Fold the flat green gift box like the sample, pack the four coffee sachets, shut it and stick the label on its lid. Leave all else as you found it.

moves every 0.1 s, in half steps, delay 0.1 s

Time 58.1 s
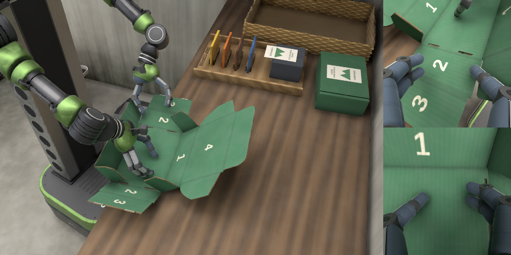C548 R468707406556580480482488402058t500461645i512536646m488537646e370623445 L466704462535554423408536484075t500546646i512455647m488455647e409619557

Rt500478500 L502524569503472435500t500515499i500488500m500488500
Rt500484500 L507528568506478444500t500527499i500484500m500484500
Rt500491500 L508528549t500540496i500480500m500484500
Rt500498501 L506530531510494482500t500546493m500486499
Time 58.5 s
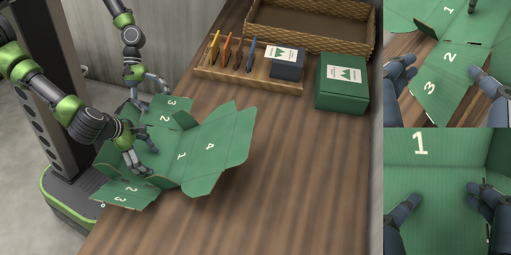C548 R468706407556580481482489402074t500446646i512536646m488537646e370623445 L467703471561535429429563470084t500541647i512439647m488439647e408615568

Rt500503501 Lt500547489
R507504497500500500500t500506501 L505504496502500501500t500542488i500506500m500503500
Rt500508501 Lt500544485m500506500
Rt500510501 Lt500545483
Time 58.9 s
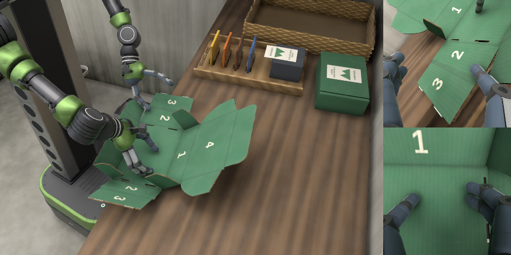C548 R468706408557581483483491402072t500447646i512536646m488537646e371623445 L467701472564532430431565467099t500547651i512430647m488431647e407615569

Rt500512501 L499512497506502499500t500541483
Rt500513500 Lt500536484
Rt500504500i500497500m500497500 L493514503t500516494i500503500m500502500
Rt500515499i500489499m500488499 L498496511t500498500i500505501m500505501
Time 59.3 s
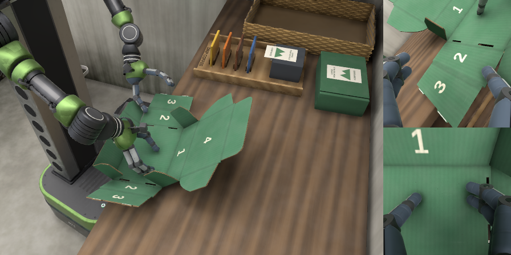C548 R468705408557580484483492402069t500451646i512536646m488538646e370623445 L469700471563531429430563466112t500566646i512436647m488437647e407615569

R502514494495500504500t500526496i500481496m500479496 L505474521t500484503i500511502m500512502
R504512501491492506500t500531494i500480495m500479495 L513456528t500473502i500518502m500519502
R509506508487484505500t500499500i500510501m500509501 L516446526504502498500t500472501i500519501m500519501
R507508512487484505500 L508462517503504507500t500477498i500517499m500517499
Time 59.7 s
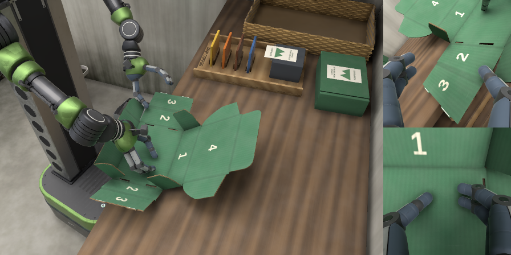C548 R469707407556581482484490402030t500474643i512521643m488521643e371623445 L469696473563533429430564468090t500554648i512446649m488447648e402614570

R504510508491488503500 L502484508502506516500t500511498i500494498m500493498
R499520504t500489502 L497502501501506520500t500517498
R498526503t500487502 L498510499502508523500t500504499i500501499m500501499
R498528503t500485502 L499512497502508523500t500502499i500499499m500499499
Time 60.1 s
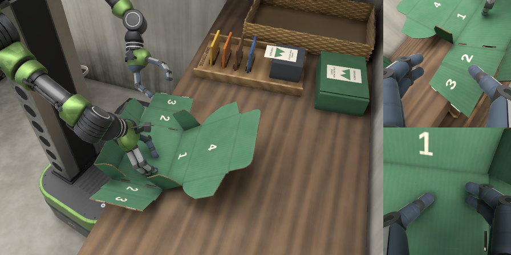C548 R470707408556581482492484402048t500471643i512537646m488536646e372623443 L469692476557539428424558471082t500550646i512451647m488450647e395613565

Rt500483503 L499512497503508524500t500498499i500502499m500502499
Rt500481503 L499512497503508524500t500502500m500498500
Rt500479503 L499512497502510526500t500499500m500501500
Rt500477503 L499512497500510524500t500494500i500505500m500505500
